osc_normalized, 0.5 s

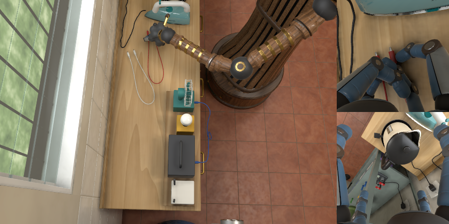R 333 -511 345, 5 0 -100, 75 -66 4, 195, tips 0 -110 179, 109 0 179, 0 109 179, -109 0 179. L 640 -333 5, -6 -62 -78, -100 8 1, 23, tips 0 21 163, -25 0 113, 0 -21 163, 17 0 146. Base. Camera 1139 536 1560, -18 -25 -95, -83 56 1

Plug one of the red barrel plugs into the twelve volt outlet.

[0.000, 0.000, 0.000, 0.000, 0.000, 0.000, -1.00, 0.000, 0.000, 0.000, 0.000, 0.000, 0.000, 0.000, 0.000, 0.000, 0.000, 0.000, 0.000, -0.004, -0.010, -0.012, 0.000, 0.000, 0.000, 0.76, 0.000, 0.000, 0.000, 0.000, 0.000, 0.000, 0.000, 0.000, 0.000, 0.004, 0.000, -0.027, 0.000, 0.000, 0.000]
